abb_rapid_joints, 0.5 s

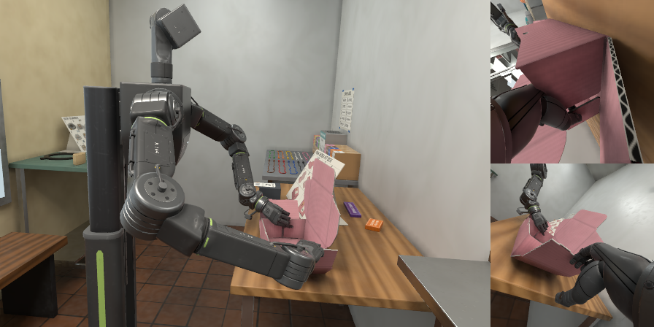R joints 7 62 -31 84 -32 49 75, 455 -291 100, 27 51 -82, 39 72 58, 57, tips 13 4 104, 17 74 106, 3 74 105, -11 74 102, -24 76 91. L joints 64 41 -121 103 -46 -43 47, 503 100 55, 89 10 -44, -9 100 5, 0, tips 13 -31 104, 15 -40 104, 5 -38 53, -9 -36 47, -18 -35 43. Torso joints 785. Base. Camera 234 -1055 503, 8 98 -19, 100 -7 4
T_ROB_R: MoveAbsJ [7.4,62.0,-30.9,84.4,-32.2,49.1,75.4], vmax, fine, tool0;
T_ROB_R: g_MoveTo 57.2;
T_ROB_R: Set_thumb [12.9,4.1,104.2];
T_ROB_R: Set_index [17.4,73.7,105.5];
T_ROB_R: Set_middle [3.4,74.1,105.3];
T_ROB_R: Set_ring [-10.7,74.5,101.7];
T_ROB_R: Set_little [-23.5,75.9,91.5];
T_ROB_L: MoveAbsJ [63.7,41.0,-120.7,102.8,-46.0,-43.1,46.9], vmax, fine, tool0;
T_ROB_L: g_MoveTo 0.0;
T_ROB_L: Set_thumb [13.3,-30.7,104.1];
T_ROB_L: Set_index [14.6,-40.1,104.4];
T_ROB_L: Set_middle [5.3,-37.6,52.6];
T_ROB_L: Set_ring [-8.8,-35.9,46.7];
T_ROB_L: Set_little [-18.3,-34.7,43.0];
Set_torso [785.2];
Set_base [0.0,0.0,0.0];

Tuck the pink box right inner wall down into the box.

T_ROB_R: MoveAbsJ [16.7,58.4,-39.6,92.2,-41.6,45.1,84.3], vmax, fine, tool0;
T_ROB_R: Set_thumb [13.0,4.0,104.2];
T_ROB_R: Set_index [17.4,73.9,105.5];
T_ROB_R: Set_middle [3.4,74.7,105.0];
T_ROB_R: Set_ring [-10.8,74.3,101.7];
T_ROB_R: Set_little [-23.6,75.8,91.5];
T_ROB_L: MoveAbsJ [63.2,40.8,-120.7,102.3,-46.8,-43.5,47.2], vmax, fine, tool0;
T_ROB_L: Set_thumb [20.5,-59.5,89.2];
T_ROB_L: Set_index [19.5,-16.9,90.4];
T_ROB_L: Set_middle [5.3,-37.2,52.9];
T_ROB_L: Set_ring [-9.0,-36.2,46.3];
T_ROB_L: Set_little [-17.7,-33.9,43.7];
